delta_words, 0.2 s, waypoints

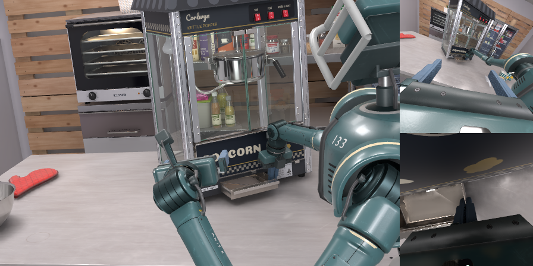R 189 733 1955, -12 94 30, 92 -1 39, 3. L -43 369 1129, 16 7 99, 98 -13 -15, 110. Camera 781, -3 27 96, 100 9 0

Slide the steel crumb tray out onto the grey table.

R right 10 near 30 tipaway 1 ccw 1 tipright 1 close 2 L right 1 tipaway 0
